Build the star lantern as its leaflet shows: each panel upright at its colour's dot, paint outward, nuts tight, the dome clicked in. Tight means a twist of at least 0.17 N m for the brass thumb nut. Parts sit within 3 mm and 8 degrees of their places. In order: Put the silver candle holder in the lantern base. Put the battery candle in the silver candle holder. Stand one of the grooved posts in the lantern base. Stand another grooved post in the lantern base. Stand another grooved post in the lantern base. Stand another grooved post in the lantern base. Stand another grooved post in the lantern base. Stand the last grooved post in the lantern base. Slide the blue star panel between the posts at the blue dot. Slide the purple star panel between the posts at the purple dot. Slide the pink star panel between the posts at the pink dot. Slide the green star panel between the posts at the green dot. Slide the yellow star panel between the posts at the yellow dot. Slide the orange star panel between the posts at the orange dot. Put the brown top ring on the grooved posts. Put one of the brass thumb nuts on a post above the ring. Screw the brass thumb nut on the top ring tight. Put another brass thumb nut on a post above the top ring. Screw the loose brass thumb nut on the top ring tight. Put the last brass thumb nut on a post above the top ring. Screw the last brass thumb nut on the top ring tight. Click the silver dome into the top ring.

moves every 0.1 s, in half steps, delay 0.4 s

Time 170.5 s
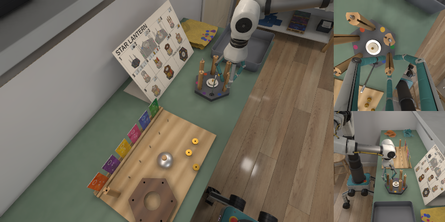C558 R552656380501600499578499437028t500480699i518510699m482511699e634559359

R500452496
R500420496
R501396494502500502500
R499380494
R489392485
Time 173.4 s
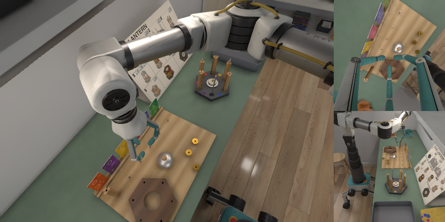C558 R466630295501600500584499445030t500479699i518510699m482511699e539569349

R423534418
R449548445
R475550471
R489538489
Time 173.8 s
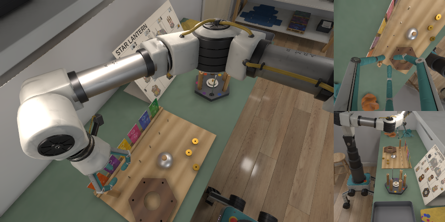C558 R448630276501600500585499447030t500479699i518510699m482511699e519568331

R498522496
hold
hold
hold
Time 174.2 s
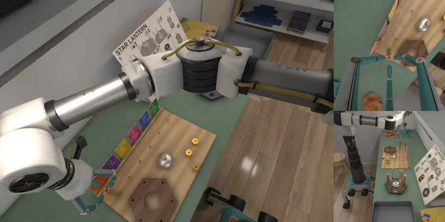C558 R439638267501600500585499448030t500479699i518510699m482511699e511569319

hold
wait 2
R500506496
R500518496
R500540496
